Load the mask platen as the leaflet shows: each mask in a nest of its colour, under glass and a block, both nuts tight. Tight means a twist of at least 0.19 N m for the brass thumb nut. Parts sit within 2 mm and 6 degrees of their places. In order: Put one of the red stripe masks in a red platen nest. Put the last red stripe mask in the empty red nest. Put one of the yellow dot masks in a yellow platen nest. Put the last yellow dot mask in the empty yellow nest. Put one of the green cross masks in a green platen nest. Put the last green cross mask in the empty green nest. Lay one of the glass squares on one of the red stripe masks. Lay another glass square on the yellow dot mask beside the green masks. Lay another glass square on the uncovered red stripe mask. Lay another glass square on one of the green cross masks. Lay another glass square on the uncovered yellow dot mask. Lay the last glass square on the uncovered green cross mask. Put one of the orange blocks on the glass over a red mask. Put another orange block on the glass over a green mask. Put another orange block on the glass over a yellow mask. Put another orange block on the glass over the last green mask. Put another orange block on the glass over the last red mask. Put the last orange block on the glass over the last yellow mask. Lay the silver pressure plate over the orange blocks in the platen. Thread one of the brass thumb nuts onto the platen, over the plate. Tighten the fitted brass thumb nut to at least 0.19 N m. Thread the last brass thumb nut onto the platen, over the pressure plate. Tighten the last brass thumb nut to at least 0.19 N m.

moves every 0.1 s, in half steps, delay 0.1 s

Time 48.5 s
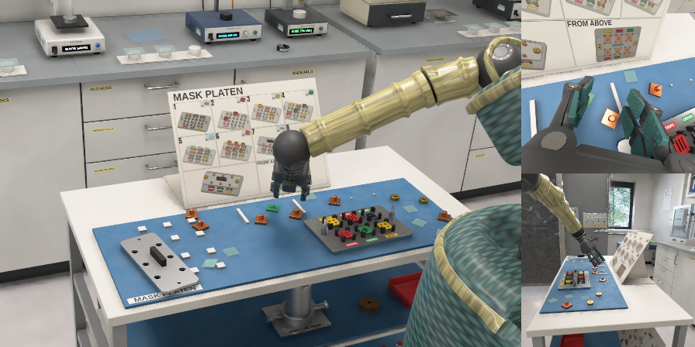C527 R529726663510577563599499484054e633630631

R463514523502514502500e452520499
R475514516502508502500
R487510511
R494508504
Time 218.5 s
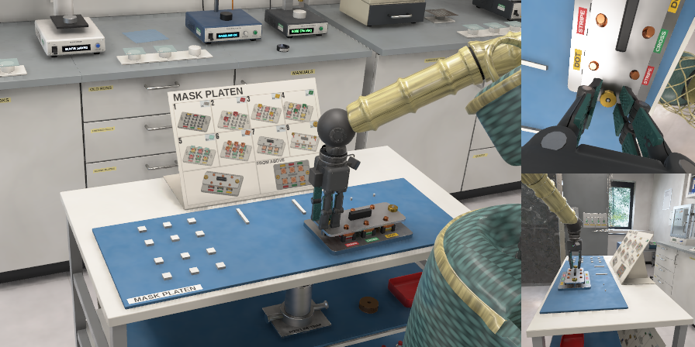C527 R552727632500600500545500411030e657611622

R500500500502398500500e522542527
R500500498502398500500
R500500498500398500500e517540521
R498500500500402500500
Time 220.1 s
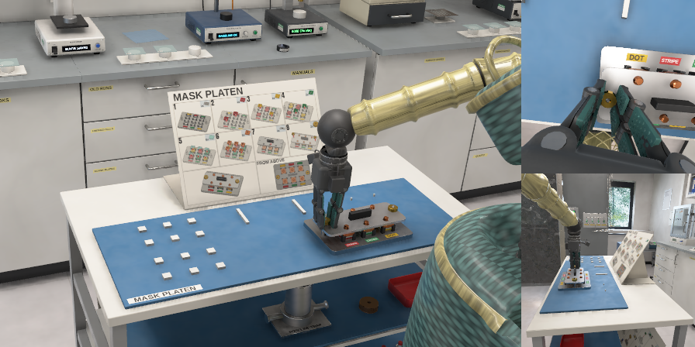C527 R552727632500600500598500522020e665627631

R498500500500580500500
R500500500500596500500e485468483
R500500500500604500500
R500500500498608500500e480460477
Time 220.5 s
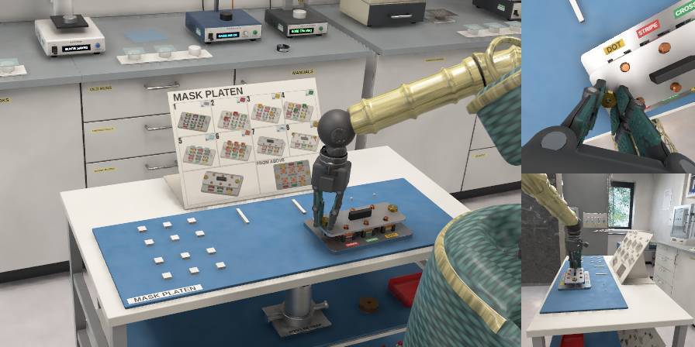C527 R552727632500600500592500460020e663621628

R500500500498610500500
R500500498500610500500e474456474
R500500498500610498500
R500500498498610500500e468454468
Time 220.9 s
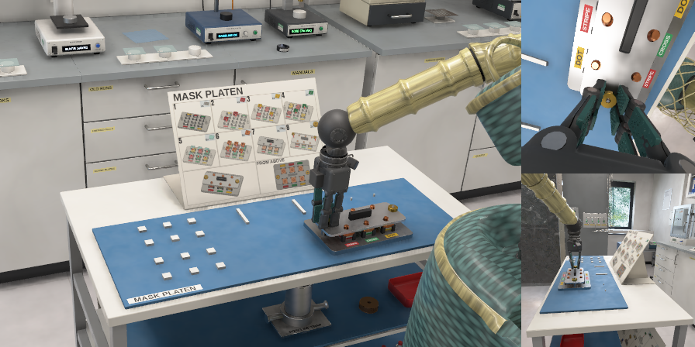C527 R552727632499600500533500405020e658612623

R500500498500610500500
R500498498500610498500e459452461
R500498498498610498500
R500498498498610500500
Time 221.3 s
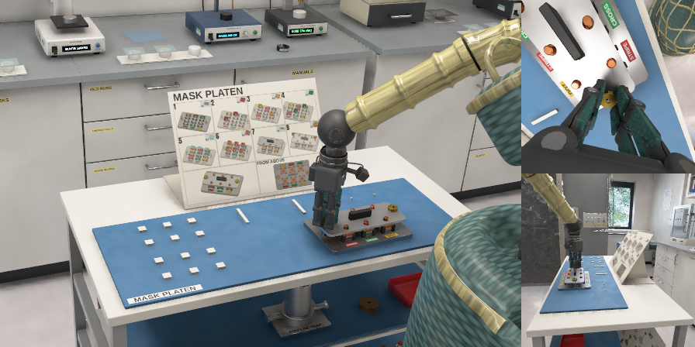C527 R552728632500600500452500412020e651602615

R500498498500610500500e449450451
R498498498500610500500
R500498498498610500500
R498498498500608500500e438460442
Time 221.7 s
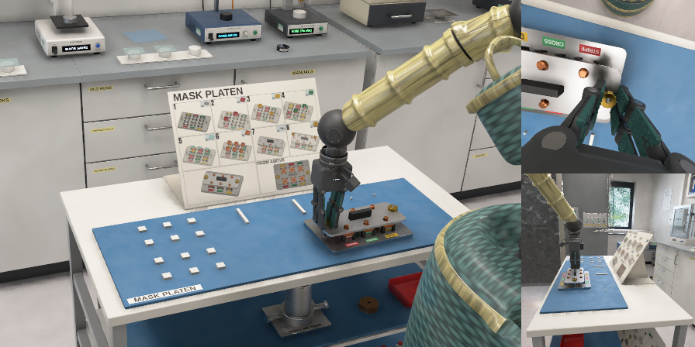C527 R552728632500600500403499476020e640591605

R498498498500610498500
R498498498500610500500
R498498498500610500500e432472438
R498498498500608500500
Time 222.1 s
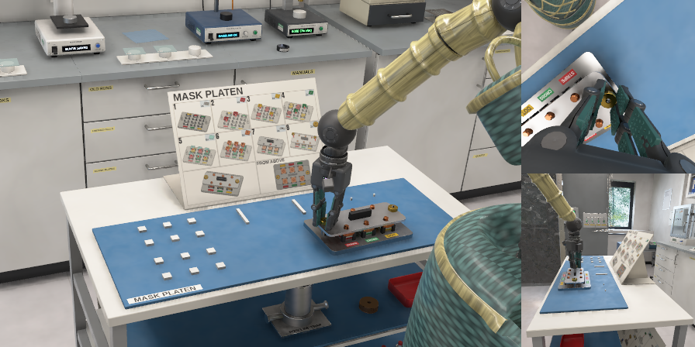C527 R552728632500600500417500556020e626583591

R500498498500610500500
R498498498500608500500e430488439
R498498498500608500500
R498498500498606500500
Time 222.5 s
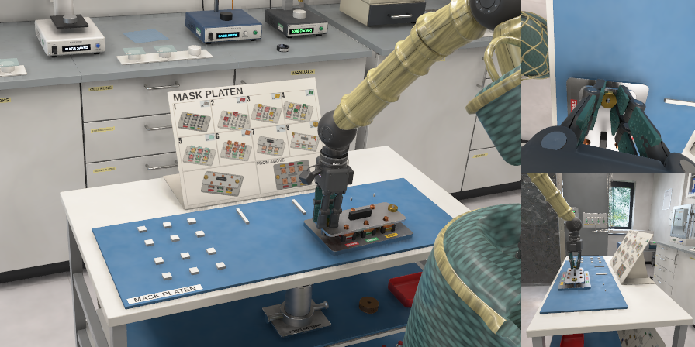C527 R552728632500600500484500599020e612579578

R498498500500594500500e438502450
R498498500500574498500
R498498500500542500500
hold
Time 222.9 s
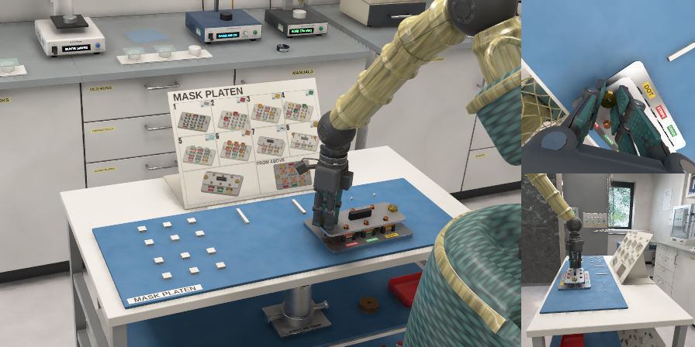C527 R552728632500600500546500589020e599579567

hold
R500500500500500500500
hold
hold
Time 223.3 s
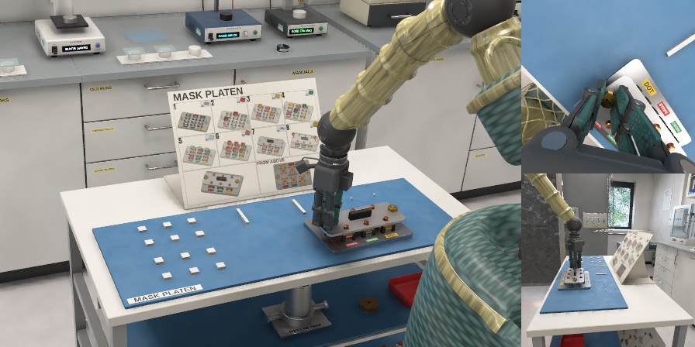C527 R552728632500600500549500587020e597579566

hold
R500500500500498500510
hold
hold
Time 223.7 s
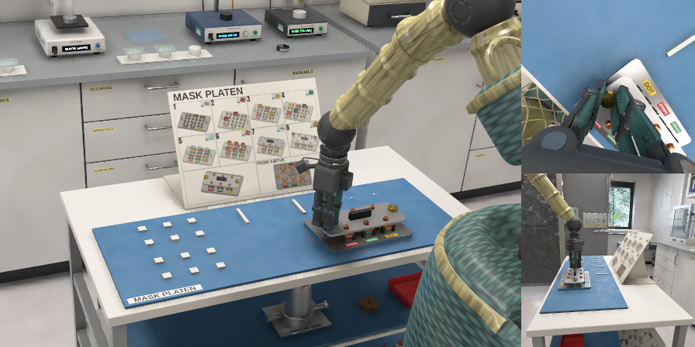C527 R552728632500600500549500587026e598579566

hold
hold
R500498498500480500500
R498498498500454500500
R500498500502428500500
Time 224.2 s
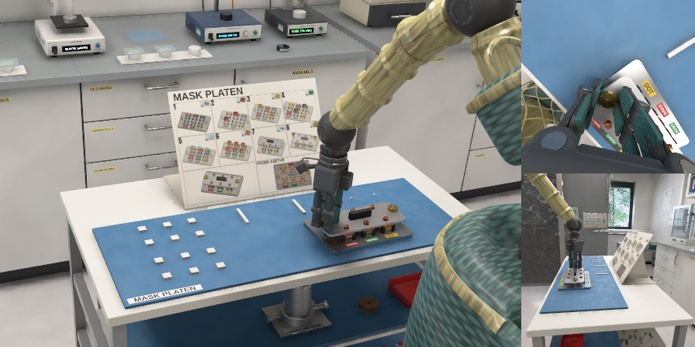C527 R552728632500600500543500590030e599579567

R500500502502408500500e560500550
R500500500500398500500
R500500500500396500500
R500500500500396500500e566512560
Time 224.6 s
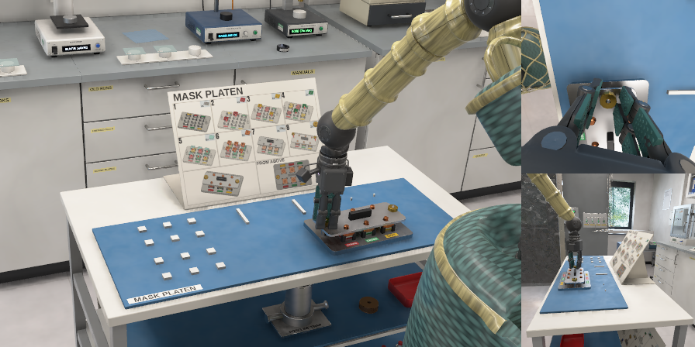C527 R552728632500600500471500596030e614579580

R500500498500396498500e568516562
R500498500502396500500
R500500500500396500500e566526560
R500500498500396500500
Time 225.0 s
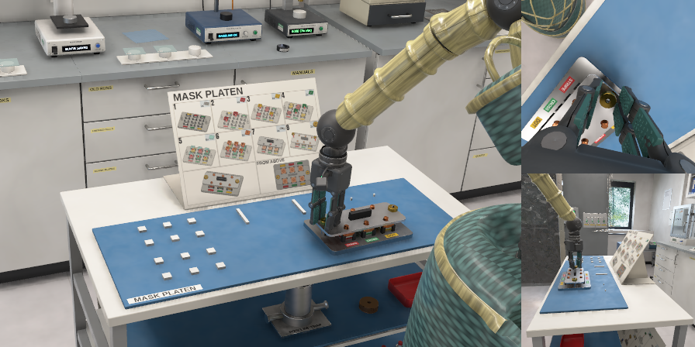C527 R552728632500600500416500555030e624582589

R498500500500396500500e564536560
R498500500500396500500
R500500500502396500500e558542556
R500500498502396500500
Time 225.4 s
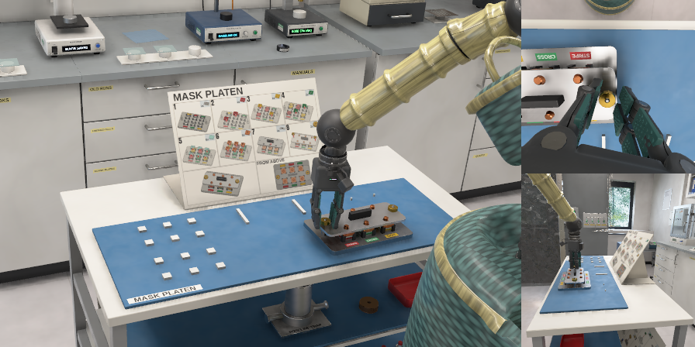C527 R552727632500600500402500479030e638590602

R500500498500396500500
R500500500500396500500e549550547
R500500500500396500500
R500500500500396500500e541550541
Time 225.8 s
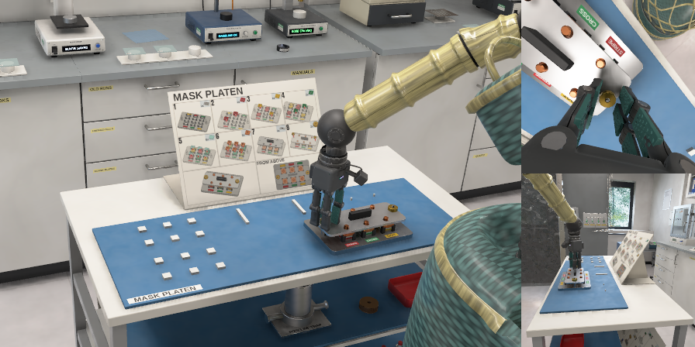C527 R552727632500600500447500416030e649599613

R500500498502396500500e537550538
R500500498502396500500
R500500500500396500500e528546530
R498500500500394500500e526546530
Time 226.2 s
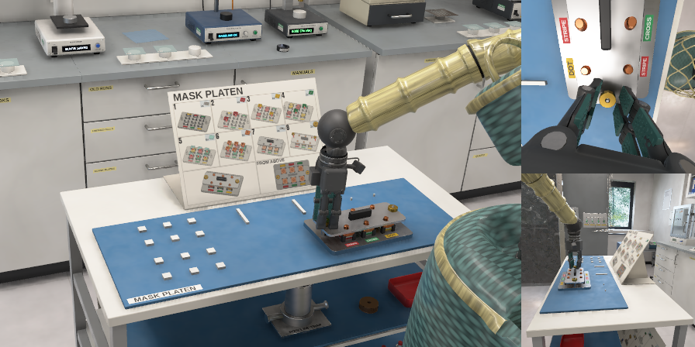C527 R552727632500600500522500403030e657610621

R500502500502394500500e522544527
R500500498502396500500
R500500498500398500500e517540521
R500500500500408500500
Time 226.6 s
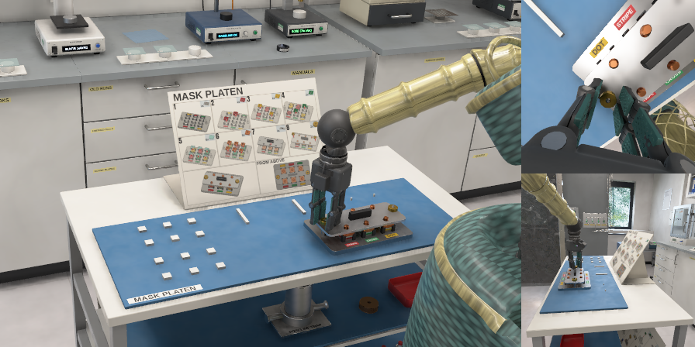C527 R552727632500600500585500448030e662619627

R500500500502424500500e511530515
R498498498502454500500
R500500498500482500500
hold
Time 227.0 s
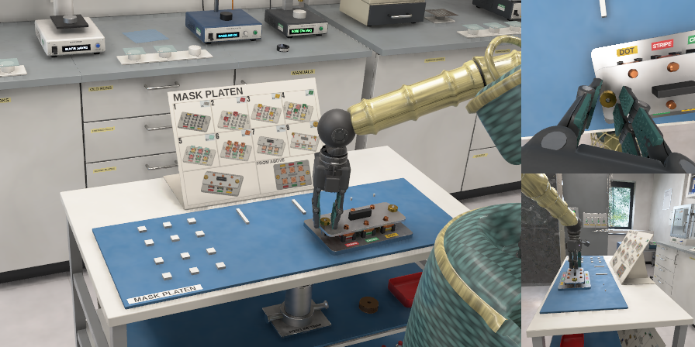C527 R552727632500600500600500500030e665625630

R500500500500500500482
hold
hold
hold
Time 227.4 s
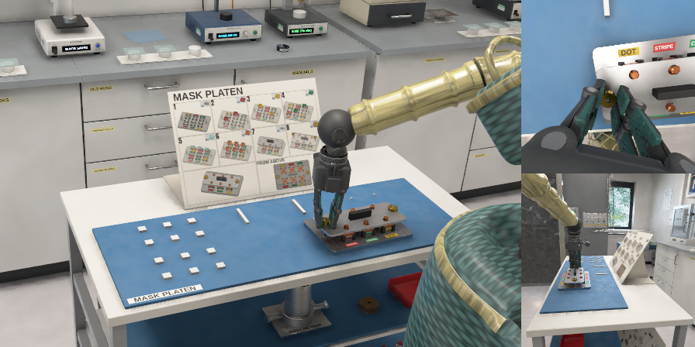C527 R552727632500600500600500502021e665625630

R500498498500502500500
R500498498500520500500
R500498498500544500500
R498498498500572500500e489478489
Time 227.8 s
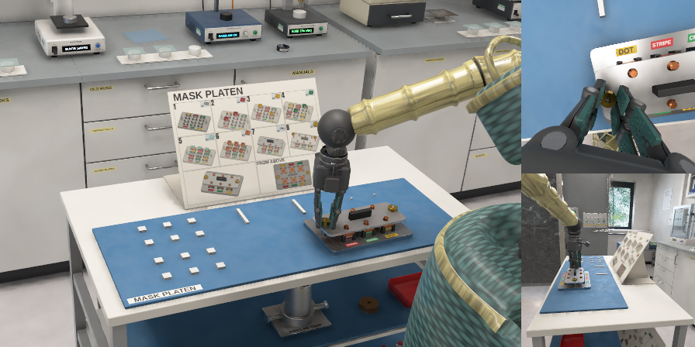C527 R552727632500600500600500492021e664624630

R498498498498592500500
R500498498498602500500
R500500498500606500500e478460477
R500500498500606500500
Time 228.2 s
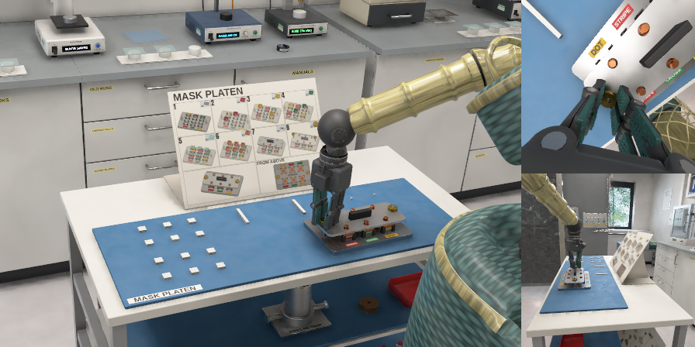C527 R552727632500600500571500430021e661618626

R500500498498604500500e474458474
R498500498498604500500
R498498498498606500500e468456468
R498498498500606500500
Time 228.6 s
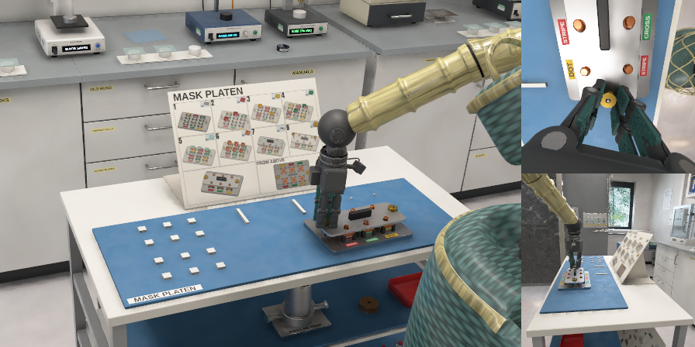C527 R552727632500600500500500400021e656608620

R500498498500604500500e461454463
R498498498498604500500
R498498498498606500500e455454457
R498498498500604500500
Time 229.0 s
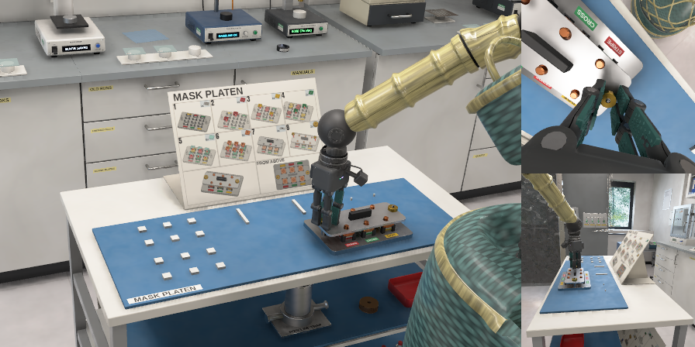C527 R552728632499600500428500430021e648598612

R498498498500604500500e446456449
R498498498500604500500
R498498498498606500500
R498498498498604500500e440466444
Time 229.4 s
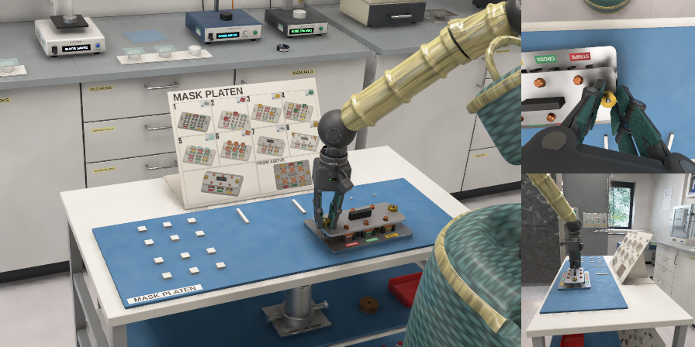C527 R552728632499600500400499502021e637589601

R498498498500604498500
R498498498500606498500e434474442
R498498498500606500500
R498498498500604500500
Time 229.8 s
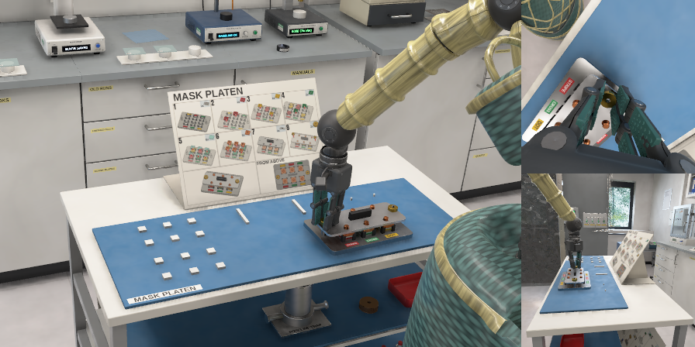C527 R552728632500600500431500573020e623582589

R498498500500604500500e432486440
R498498500500604500500
R498498500500604500500
R498498500500592500500e440500448
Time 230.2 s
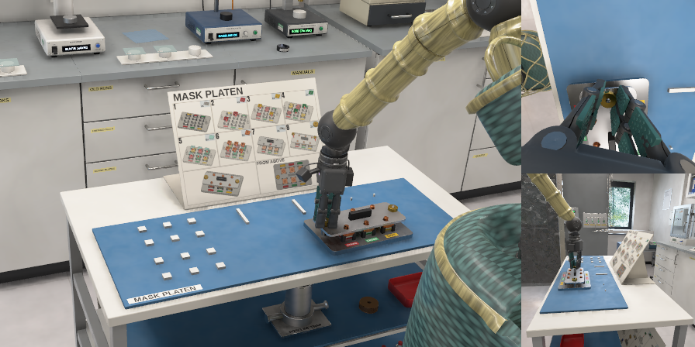C527 R552728632499600500503500600020e609579576

R498498500500574498500
R500498500500546500500
R498498500500518500500
hold
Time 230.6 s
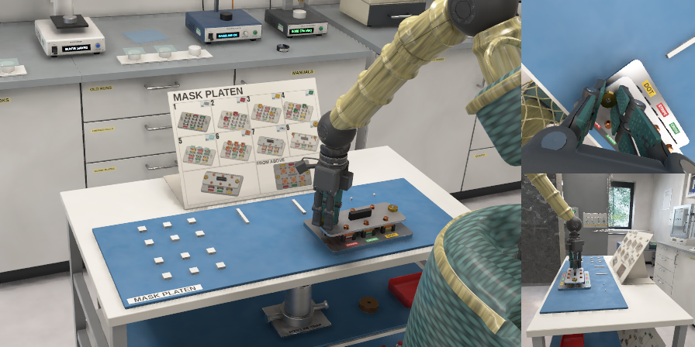C527 R552728632500600500548500588020e599579567

hold
R500500500500500500500
hold
hold
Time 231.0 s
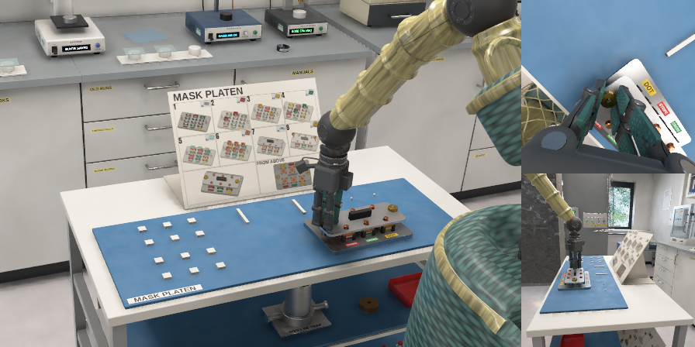C527 R552728632500600500549500587020e599579567

hold
R500500500500498500510
hold
hold
hold
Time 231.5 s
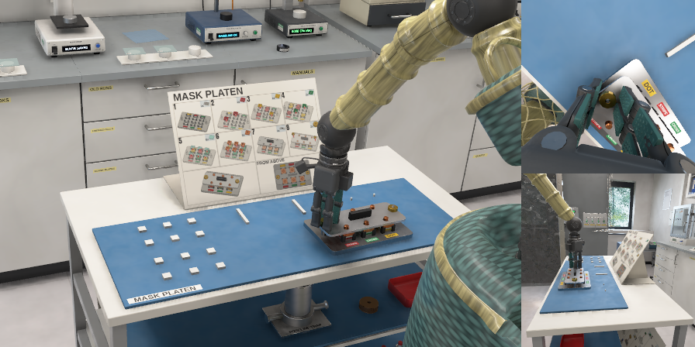C527 R552728632500600500549500587030e599579567

R500500498500496500500
R500498498500472500500
R500498500502444500500
R500498502502418500500e551498545
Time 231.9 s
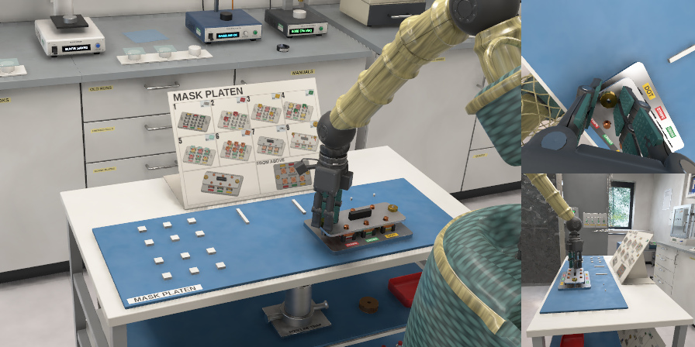C527 R552727632500600500529500596030e602579570

R500500500500400500500
R500500500500392500500e570508561
R500500498500392498500
R500500498500392498500e568516562
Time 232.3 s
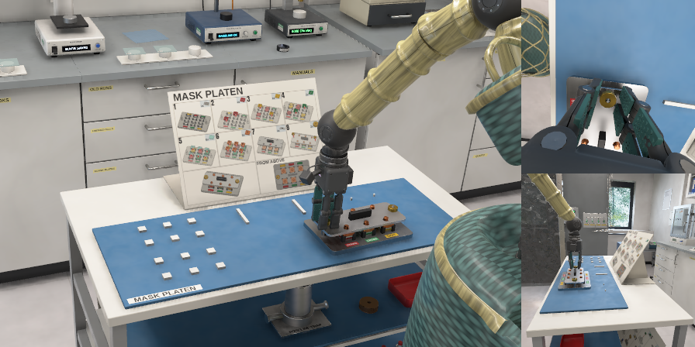C527 R552728632500600500462500592030e613579579

R498498500500392500500
R500500502500392500500e570526563
R500500500500392500500
R500500498500392500500e568536560
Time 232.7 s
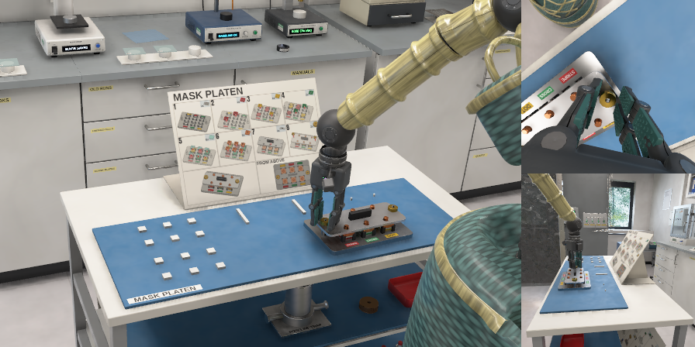C527 R552727632500600500406500535030e627584592

R500500498500392500500
R500500500500392500500e562544558
R500500500500392500500
R500500500500394500500e554548553
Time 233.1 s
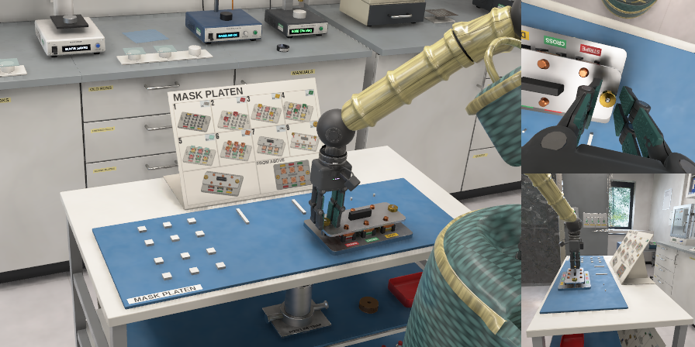C527 R552727632500600500411500455030e641592605

R500500498502392500500
R500500500502392500500e545550545
R500500498500392500500
R500500500500392500500e537552540
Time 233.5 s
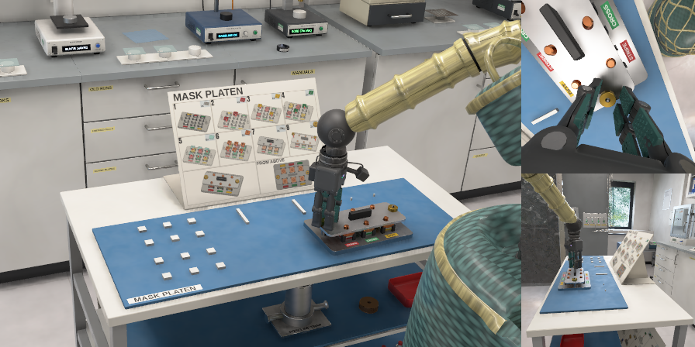C527 R552727632500600500481500402030e654605618

R500500500500396500500
R498500498500410500500e524540526
R498500498500430500500
R500500500500460500500
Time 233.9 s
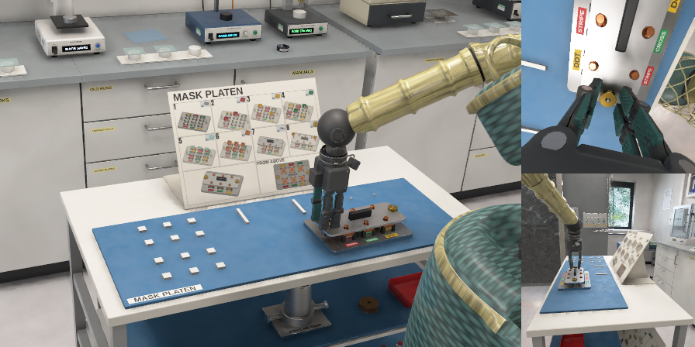C527 R552727632500600500542500409030e658612623

hold
hold
R498500498500502500481
hold
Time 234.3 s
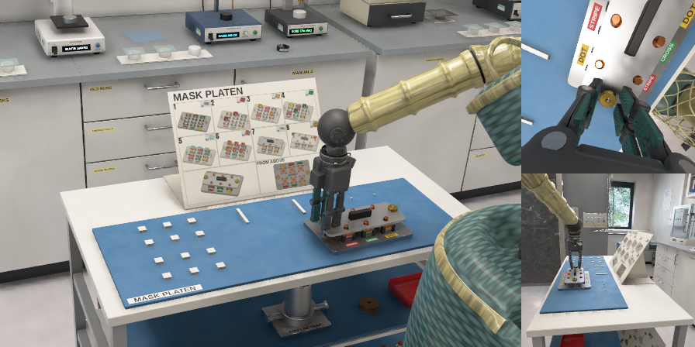C527 R552727632500600500552500415030e660614624

R500500500
hold
R500500500500504500500
R500500500500526500500e496492494
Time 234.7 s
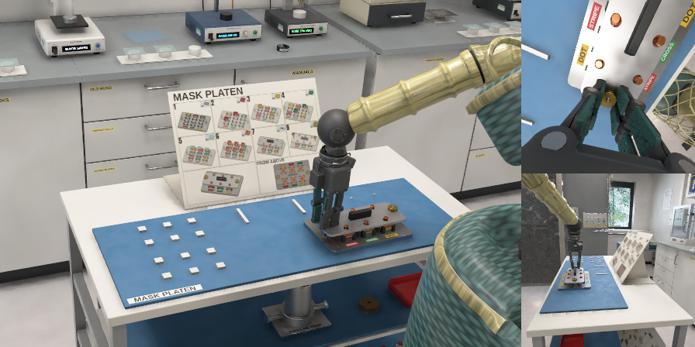C527 R552727632500600500551500414020e659614624

R500500498500554500500
R500500498500582500500e480466477
R500500498500600500500
R500500498500608500500e466454466
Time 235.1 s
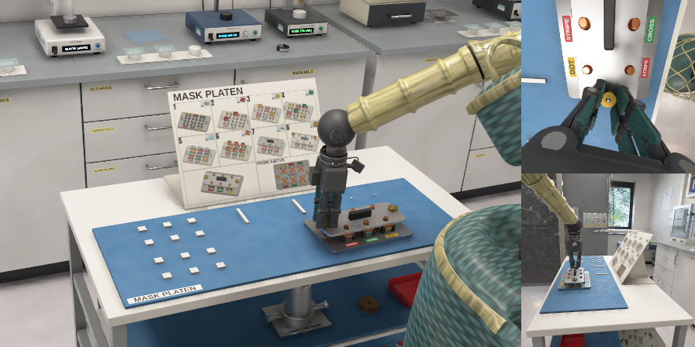C527 R552727632500600500506500400020e657610621

R500500498500608500500
R500500498498608500500e457452459
R500500498498610498500
R500500498498610498500e449452451
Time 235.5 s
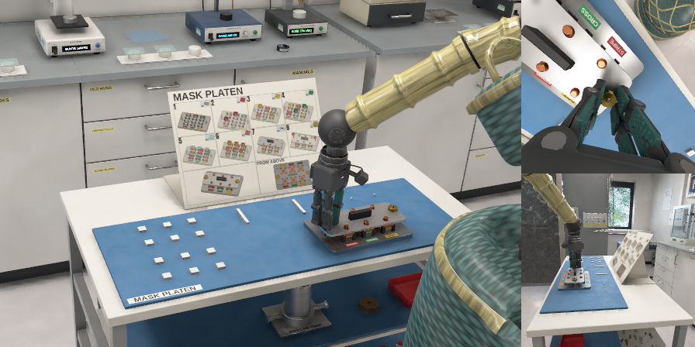C527 R552727632499600500432500427020e649600613

R500500498500608500500
R500500498500608500500e442456446
R498500498500608498500
R498500498498608498500e434462442
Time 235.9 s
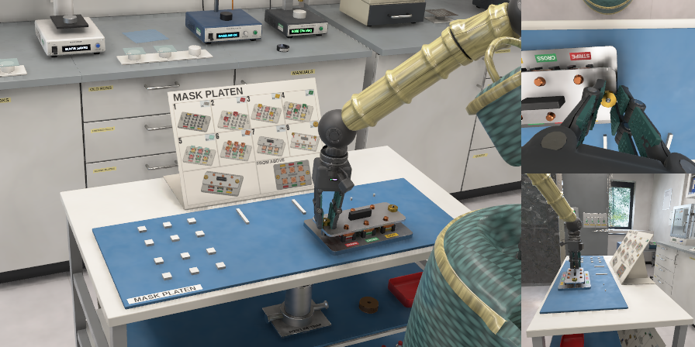C527 R552728632499600500400499500020e638590602

R498500498500610500500
R500500498500608500500e432470438
R498500498500608498500
R498500498500608498500e430482439
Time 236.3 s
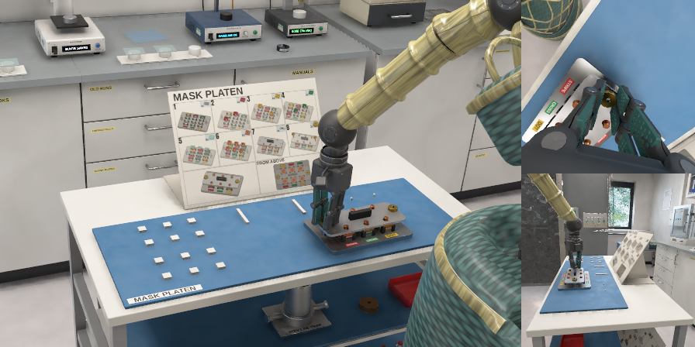C527 R552728632499600500432500574020e624582589

R498500498500608500500
R500500500500608500500
R500500500500604500500e430494441
R498500500500590498500
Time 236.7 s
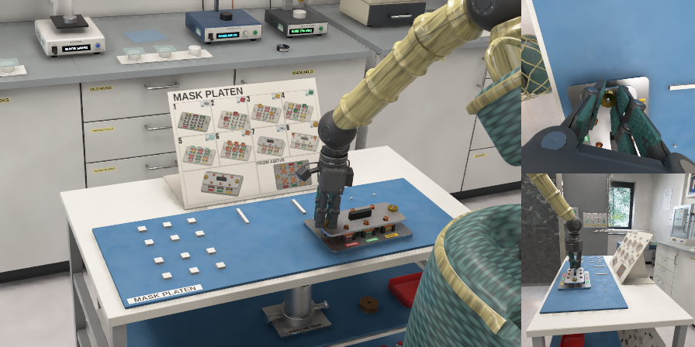C527 R552728632499600500507500600020e609579576

R498500500500570498500
R498500500500538500500e476502478
R500498500500512500500
hold
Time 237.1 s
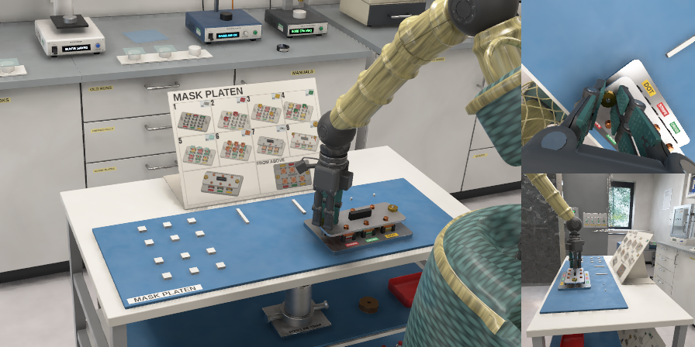C527 R552728632500600500549500587020e599579567

hold
R498498500500500500510
hold
hold
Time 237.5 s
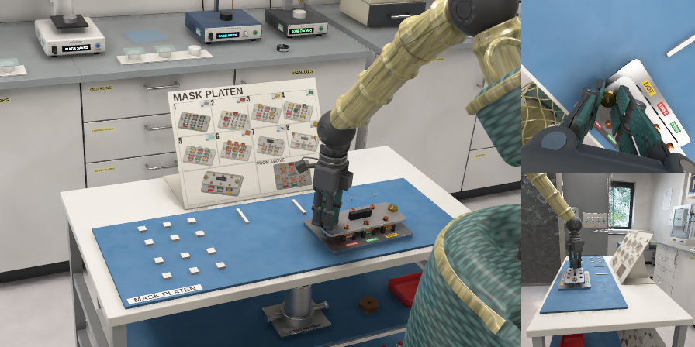C527 R552727632500600500549500587027e599579567

hold
R502502498500484500500
R502502498500458500500
R500500500502430500500e547498539
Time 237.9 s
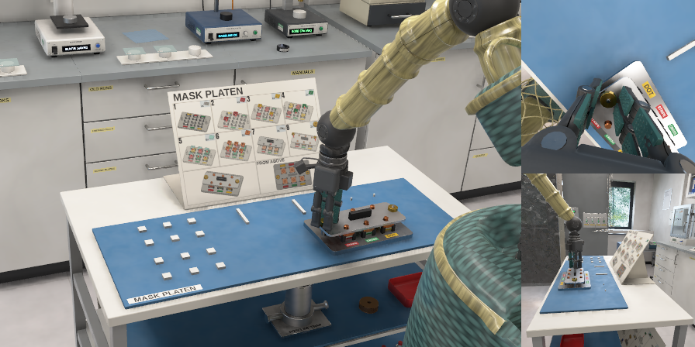C527 R552728632500600500541500591030e600579568

R500498500502408500500
R500498500500396500500
R500500500500392500500e570510563
R500500500500392500500
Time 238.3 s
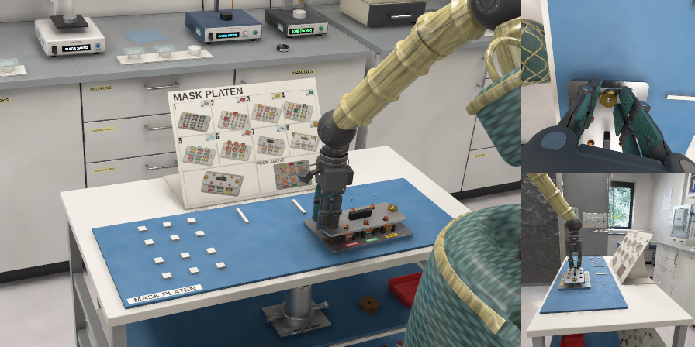C527 R552727632500600500472500596030e612579578

R500500500500392498500e568520564
R498500500502392500500
R500500500500392500500e568530562
R500500498500392500500e568536562
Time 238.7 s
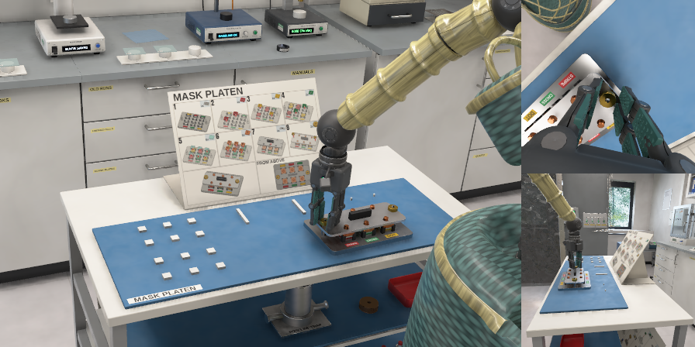C527 R552727632500600500411500545030e626583592

R500500500500392500500
R500500500502394500500e560542558
R500500498502392500500
R500500498500392500500
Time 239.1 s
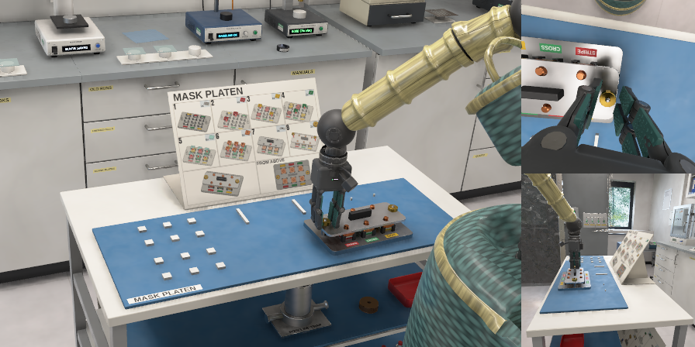C527 R552727632500600500406500465030e640591605

R500500500500392500500e549552549
R498500500500392500500e547554549
R500500500500392500500e541552543
R500500500502392500500e537550538
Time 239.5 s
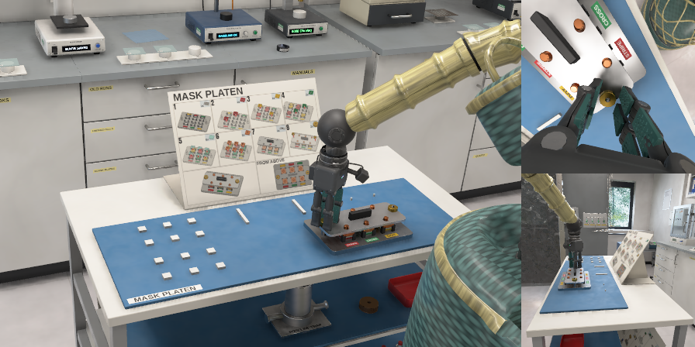C527 R552727632500600500462500408030e651602615

R500500498502392500500
R500500498500402500500e526544530
R498500500500418500500
R500502500502446500500
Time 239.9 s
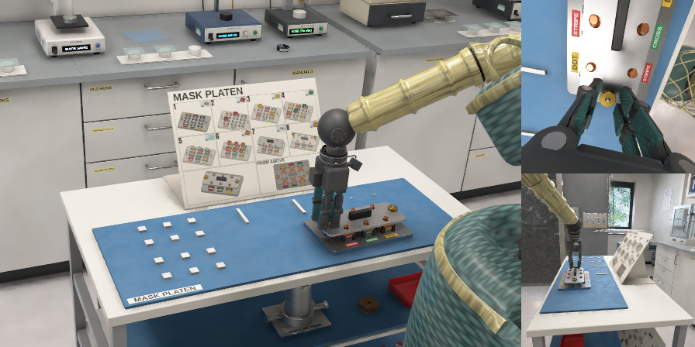C527 R552727632500600500536500407030e658612623

R500500498500476500500
Re504508504
hold
R500500500500500500481
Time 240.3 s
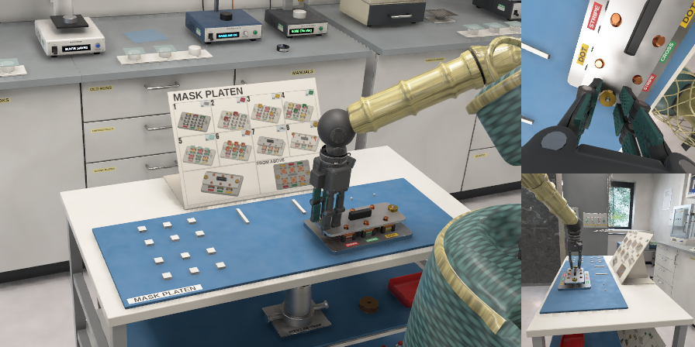C527 R552727632500600500552500415030e660615625

hold
hold
hold
R500500498500516500500
